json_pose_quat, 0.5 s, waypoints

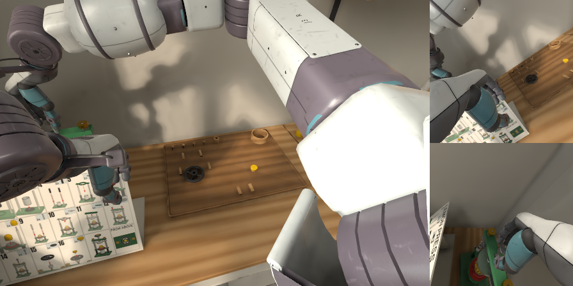R 839 -131 321, 1 2 -100, 96 29 1, 32, tips 21 32 153, 33 84 155, 9 85 154. L 499 -133 295, 0 0 -100, -76 65 0, 36, tips 22 -30 153, 33 -86 155, 9 -86 154. Base. Head -52 42. Camera 181 -66 638, 46 -59 -66, -79 -62 0
{"right": {"position": [0.839, -0.131, 0.321], "rotation": [0.003, -0.597, -0.802, -0.012], "gripper": 0.032, "thumb": [0.021, 0.032, 0.153], "index": [0.033, 0.084, 0.155], "middle": [0.009, 0.085, 0.154]}, "left": {"position": [0.499, -0.133, 0.295], "rotation": [0.001, 0.419, -0.908, 0.001], "gripper": 0.036, "thumb": [0.022, -0.030, 0.153], "index": [0.033, -0.086, 0.155], "middle": [0.009, -0.086, 0.154]}, "base": [0.000, 0.000, 0.000], "head": [-0.907, 0.726]}

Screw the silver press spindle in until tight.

{"right": {"position": [0.841, -0.133, 0.323], "rotation": [0.003, -0.320, -0.947, -0.019], "thumb": [0.021, 0.031, 0.153], "index": [0.034, 0.085, 0.155], "middle": [0.009, 0.084, 0.154]}, "left": {"position": [0.498, -0.133, 0.296], "rotation": [-0.002, 0.421, -0.907, -0.002]}}
